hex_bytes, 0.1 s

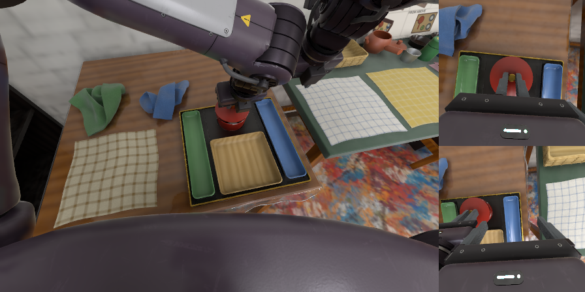R 170 308 355, -7 94 33, 98 1 20, 110. L 39 380 362, -11 88 46, 98 1 22, 16. Base. Head 0 60. Camera 1169, 0 87 50, 100 0 0

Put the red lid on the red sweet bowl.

8008008008008008000007F77FF810800800800E59800800800800800
